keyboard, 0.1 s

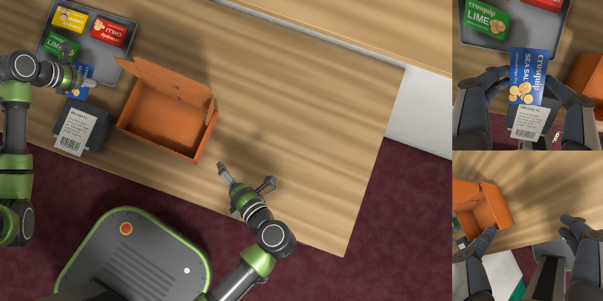R 33 1395 135, -15 88 45, 68 42 -60, 104, tips 0 -61 145, 12 60 147, -12 60 147. L -383 1417 405, 4 98 21, 98 0 -21, 52, tips 0 35 145, 12 -34 146, -12 -35 146. Base. Camera 2309, 0 99 15, 100 0 0

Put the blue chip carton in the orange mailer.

L> d14 s10 e2 x15
